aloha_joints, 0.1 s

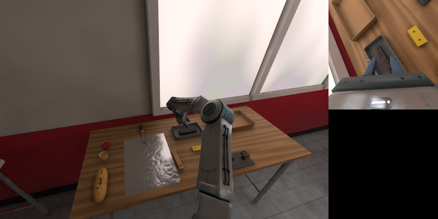R joints 37 62 47 74 -78 73 -29, 678 -251 121, 2 -53 -85, -82 47 -31, 39. Torso joints 599. Base. Camera 8 125 768, 78 -24 -57, -29 -96 0
[0.650, 1.078, 0.816, 1.294, -1.369, 1.282, -0.505, 0.35, 0.599, 0.000, 0.000, 0.000]

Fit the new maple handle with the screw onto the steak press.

[0.702, 1.038, 0.842, 1.404, -1.361, 1.220, -0.126, 0.35, 0.599, 0.000, 0.000, 0.000]
